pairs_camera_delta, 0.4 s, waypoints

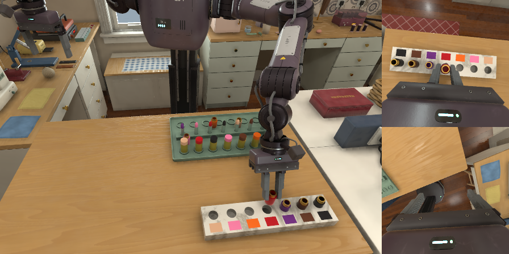R -448 -242 744, -1 75 66, -98 -13 13, 110. L 211 175 603, 4 97 23, -99 7 -10, 23. Base. Camera 1500, 1 -75 -66

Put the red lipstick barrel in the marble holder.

R: position x=+1 y=-1 z=+0 | L: position x=-1 y=+14 z=+2 rotation rx=-0.4 ry=+0.1 rz=-0.1 grip=-22 | base forward=+0 left=+0 turn_left=+0.0
